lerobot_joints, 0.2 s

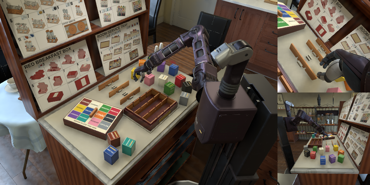R joints 29 113 -64 113 50 -27 72, 336 -520 127, 2 -1 -100, 86 -51 2, 18, tips 13 24 104, 20 55 105, 5 54 105, -9 34 55, -18 32 50. Torso joints 738. Base. Camera 447 640 994, -7 -77 -64, -100 7 3
{"j1.pos": 28.6, "j2.pos": 113.1, "j3.pos": -64.5, "j4.pos": 112.8, "j5.pos": 49.7, "j6.pos": -26.7, "j7.pos": 72.3, "grip.pos": 23, "thumb_x.pos": 12.8, "thumb_y.pos": 23.7, "thumb_z.pos": 104.2, "index_x.pos": 20.2, "index_y.pos": 54.9, "index_z.pos": 105.3, "middle_x.pos": 5.2, "middle_y.pos": 54.3, "middle_z.pos": 104.8, "ring_x.pos": -8.7, "ring_y.pos": 33.7, "ring_z.pos": 55.4, "little_x.pos": -18.2, "little_y.pos": 32.2, "little_z.pos": 49.7, "t1.pos": 738.3, "forward.pos": 0.0, "left.pos": 0.0, "turn_left.pos": 0.0}

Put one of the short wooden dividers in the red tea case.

{"j1.pos": 25.9, "j2.pos": 100.3, "j3.pos": -49.0, "j4.pos": 102.0, "j5.pos": 55.9, "j6.pos": -43.9, "j7.pos": 67.5, "grip.pos": 23, "thumb_x.pos": 12.9, "thumb_y.pos": 24.3, "thumb_z.pos": 104.2, "index_x.pos": 20.2, "index_y.pos": 55.2, "index_z.pos": 105.1, "middle_x.pos": 5.2, "middle_y.pos": 54.2, "middle_z.pos": 104.9, "ring_x.pos": -8.8, "ring_y.pos": 33.6, "ring_z.pos": 55.4, "little_x.pos": -17.9, "little_y.pos": 32.2, "little_z.pos": 49.8, "t1.pos": 738.2, "forward.pos": 0.0, "left.pos": 0.1, "turn_left.pos": 0.0}
